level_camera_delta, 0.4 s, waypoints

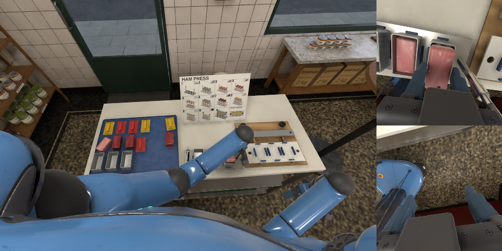R 490 762 127, 0 100 0, 100 0 5, 94. L 217 770 338, -1 99 11, 100 0 4, 45. Base. Camera 1744, 0 84 55, 100 0 0

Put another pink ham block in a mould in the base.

R500500500 L502526500500500500489
